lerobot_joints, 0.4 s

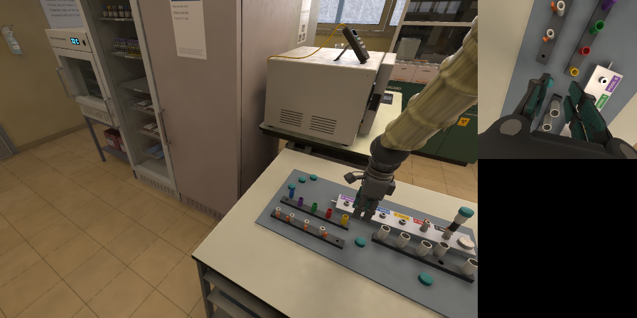R joints 145 6 -6 112 -3 -32 102, 682 -317 137, 0 0 -100, 95 -30 0, 36. Torso joints 655. Base. Camera 138 9 672, 82 11 -56, 13 -99 0
{"j1.pos": 145.1, "j2.pos": 6.4, "j3.pos": -6.1, "j4.pos": 112.4, "j5.pos": -3.2, "j6.pos": -32.0, "j7.pos": 101.7, "grip.pos": 32, "t1.pos": 654.8, "forward.pos": 0.0, "left.pos": 0.0, "turn_left.pos": 0.0}

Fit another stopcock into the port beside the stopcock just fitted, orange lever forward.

{"j1.pos": 142.7, "j2.pos": -4.2, "j3.pos": -4.0, "j4.pos": 115.1, "j5.pos": 12.5, "j6.pos": -28.2, "j7.pos": 126.5, "grip.pos": 32, "t1.pos": 654.3, "forward.pos": 0.0, "left.pos": 0.0, "turn_left.pos": 0.0}
